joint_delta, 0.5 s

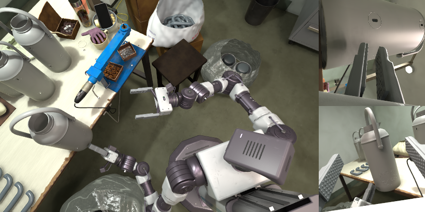R joints 68 3 -68 116 -3 -23 -107, 388 282 949, 12 94 31, 99 -11 -6, 102. L joints -29 25 18 124 48 7 -75, 343 564 756, 58 58 57, -40 -40 82, 14. Torso joints 375. Camera 113 253 1663, 31 -7 -95, -34 -94 -4

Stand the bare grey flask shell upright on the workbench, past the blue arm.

L549493484483507493459500
